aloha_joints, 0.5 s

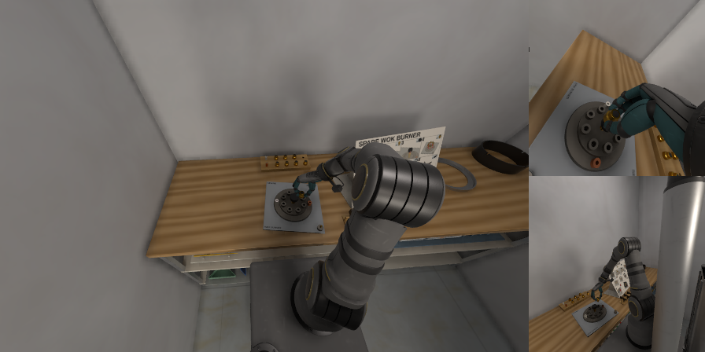R joints 22 14 0 117 43 64 -107, 392 -21 131, -16 8 -98, 44 90 0, 16, tips 13 25 104, 20 54 105, 5 54 105. Torso joints 525. Base. Camera 16 153 693, 65 -5 -76, -7 -100 0
[0.392, 0.250, -0.004, 2.035, 0.746, 1.122, -1.873, 0.20, 0.013, 0.025, 0.104, 0.020, 0.054, 0.105, 0.005, 0.054, 0.105, 0.525, 0.000, 0.000, 0.000]

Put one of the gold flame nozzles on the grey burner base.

[0.357, 0.391, -0.033, 2.077, 0.768, 1.055, -2.072, 0.01, 0.014, 0.038, 0.100, 0.019, 0.047, 0.103, 0.005, 0.048, 0.103, 0.525, 0.000, 0.000, 0.000]
